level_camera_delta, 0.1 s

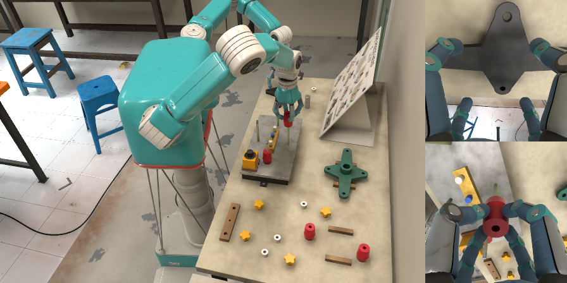R 157 804 1017, 2 100 3, 17 2 -99, 25, tips 0 -19 123, 18 0 123, 0 20 123, -20 0 123. L 184 927 1418, -1 100 0, 51 1 -86, 95, tips 0 54 123, 54 0 123, 0 -54 123, -54 0 123. Base. Camera 983, -8 66 75, 99 13 0

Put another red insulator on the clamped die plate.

R500500500500500500485t500512494i483500491m500482491r517500491 L500500500500500500501t500500500i500500500m500500500r500500500
